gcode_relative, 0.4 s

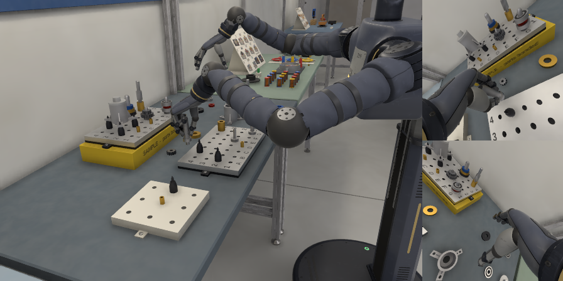R 611 -300 221, 0 0 -100, 100 0 0, 96, tips 15 -12 123, 21 106 124, 4 106 125, -13 107 122, -28 104 102. L 649 98 94, 0 0 -100, -98 18 0, 10, tips 15 -33 124, 24 -59 126, 6 -57 125, -10 -43 56, -22 -42 50. Base. Camera 425 1098 504, 13 -91 -40, -99 -12 -4

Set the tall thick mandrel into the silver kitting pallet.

T2 G91 G1 X-48.6 Y-75.9 Z-0.7 A0.0 B0.0 C0.0 S0.0
